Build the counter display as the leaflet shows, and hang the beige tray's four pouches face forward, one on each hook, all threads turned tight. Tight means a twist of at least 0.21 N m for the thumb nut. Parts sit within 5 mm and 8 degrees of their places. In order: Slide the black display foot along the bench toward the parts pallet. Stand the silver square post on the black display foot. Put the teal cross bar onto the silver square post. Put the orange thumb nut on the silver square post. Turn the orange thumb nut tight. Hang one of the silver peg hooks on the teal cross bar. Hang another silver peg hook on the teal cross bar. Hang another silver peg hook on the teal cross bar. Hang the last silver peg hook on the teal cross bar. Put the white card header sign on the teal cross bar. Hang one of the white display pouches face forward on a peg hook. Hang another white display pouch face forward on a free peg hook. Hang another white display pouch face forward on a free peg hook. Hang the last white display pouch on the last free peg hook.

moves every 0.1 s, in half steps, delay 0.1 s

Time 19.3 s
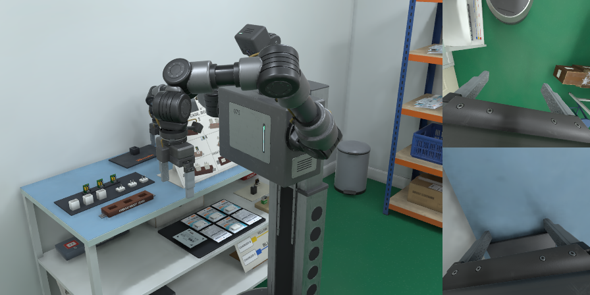C522 R418730807500600500574500433109e458632768 L469640516500600501559501419110e533566520

R500500500500500500500
hold
hold
hold
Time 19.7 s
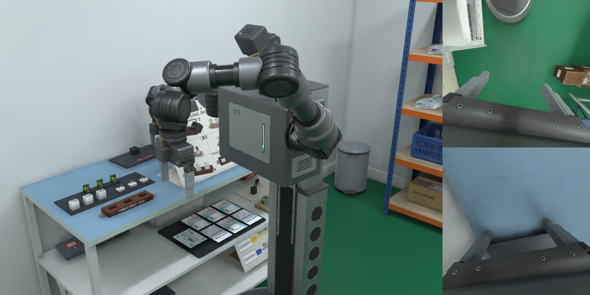C522 R418730807500600500574500433110e459632768 L469640516500600501559500419110e533566520

hold
R495494495
R490490491
R487492486
R486496484
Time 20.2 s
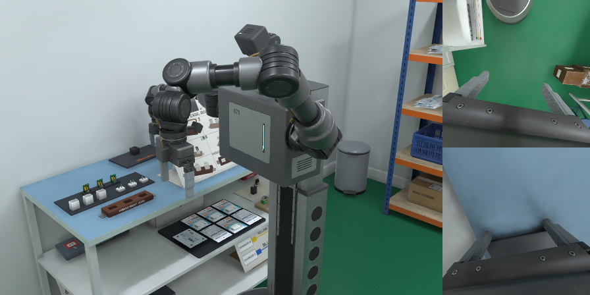C522 R417729806500600500574500433110e459631768 L469640516500600501559500419110e533566520

R479498476
R473498468
R463498458 L500502494
R455500451
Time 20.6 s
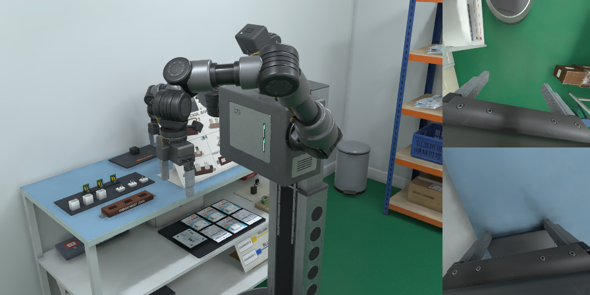C522 R417728806502600502574500433110e458630768 L469640517500600500559500419110e532566520

R448500445 L498504491
R441500439
R439500439492496506500 L496506493
R439500439
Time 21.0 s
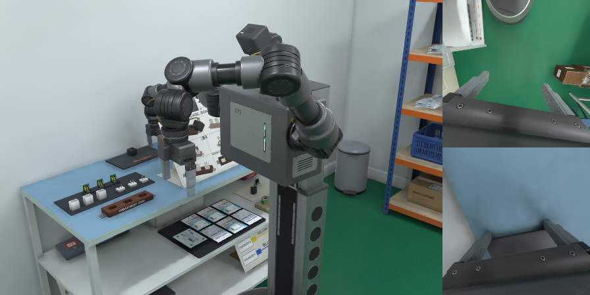C522 R413728800503600503573500431110e456630767 L470639517500600500559500419110e533566519

R445502442
R447500441 L493504494
R447500443
R447500443
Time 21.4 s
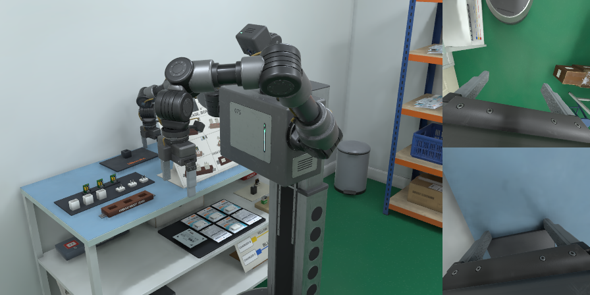C522 R408728794503600503573500431110e453631766 L470640517500600500559500419110e533566519

R457500452
R465500458 L497502497
R467500460
R465500460
